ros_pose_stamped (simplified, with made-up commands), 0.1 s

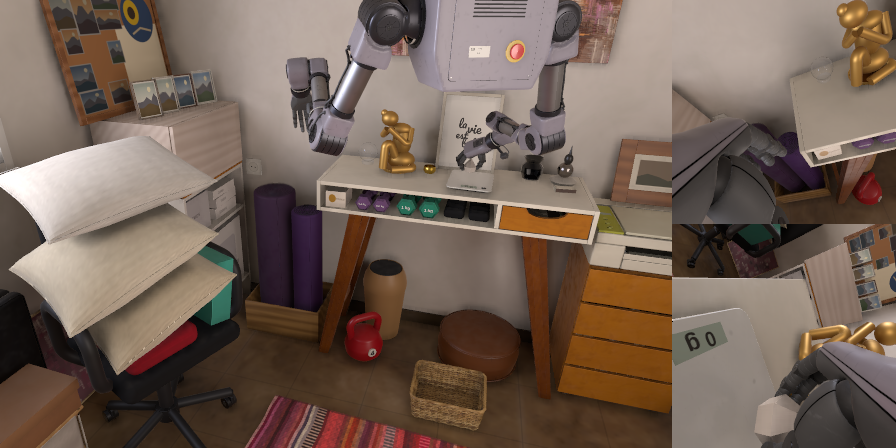R 547 -326 947, 51 -18 -84, 33 94 0, 39, tips 15 20 124, 23 73 125, 5 74 125, -12 43 55, -28 40 51. L 511 316 1132, -19 -10 -98, -97 16 18, 96, tips 15 12 123, 26 -105 124, 5 -106 125, -16 -106 122, -40 -102 103. Base. Camera -1109 583 1534, 89 -20 -42, -21 -98 1
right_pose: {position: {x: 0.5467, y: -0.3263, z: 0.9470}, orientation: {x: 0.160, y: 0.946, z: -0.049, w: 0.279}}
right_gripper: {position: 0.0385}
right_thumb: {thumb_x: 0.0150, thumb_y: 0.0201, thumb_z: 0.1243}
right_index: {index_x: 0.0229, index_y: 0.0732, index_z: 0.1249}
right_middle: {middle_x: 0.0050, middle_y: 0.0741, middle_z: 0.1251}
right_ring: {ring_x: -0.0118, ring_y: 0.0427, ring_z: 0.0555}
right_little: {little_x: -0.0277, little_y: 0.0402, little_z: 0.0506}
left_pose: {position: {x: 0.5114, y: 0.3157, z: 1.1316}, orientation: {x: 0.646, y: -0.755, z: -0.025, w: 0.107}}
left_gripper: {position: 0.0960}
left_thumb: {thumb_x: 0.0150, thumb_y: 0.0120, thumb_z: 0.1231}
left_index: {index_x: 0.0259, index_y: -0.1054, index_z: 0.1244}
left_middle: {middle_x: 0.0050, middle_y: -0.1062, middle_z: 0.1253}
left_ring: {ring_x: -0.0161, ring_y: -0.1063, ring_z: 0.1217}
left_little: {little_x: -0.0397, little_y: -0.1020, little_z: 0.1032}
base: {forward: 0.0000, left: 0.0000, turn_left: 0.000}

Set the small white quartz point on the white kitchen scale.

right_pose: {position: {x: 0.5467, y: -0.3263, z: 0.9390}, orientation: {x: 0.160, y: 0.946, z: -0.049, w: 0.279}}
right_gripper: {position: 0.0235}
right_thumb: {thumb_x: 0.0148, thumb_y: 0.0313, thumb_z: 0.1222}
right_index: {index_x: 0.0228, index_y: 0.0699, index_z: 0.1243}
right_middle: {middle_x: 0.0050, middle_y: 0.0667, middle_z: 0.1232}
right_ring: {ring_x: -0.0117, ring_y: 0.0428, ring_z: 0.0554}
right_little: {little_x: -0.0275, little_y: 0.0402, little_z: 0.0505}
